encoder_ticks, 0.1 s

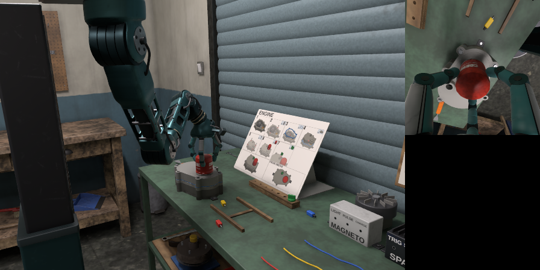R joints -48 23 98 -31 -94 -137, 426 295 137, 0 0 -100, -99 10 0, 60, tips 0 -37 152, 33 19 152, -35 20 152. Torso joints 775. Base. Camera -97 -761 520, 43 87 -24, 89 -45 -5
1507,2315,3166,1693,974,492,60,0,-37,152,33,19,152,-35,20,152,775,0,0,2048

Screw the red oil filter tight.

1505,2316,3163,1689,971,499,62,0,-38,152,34,20,152,-35,20,152,775,0,0,2048
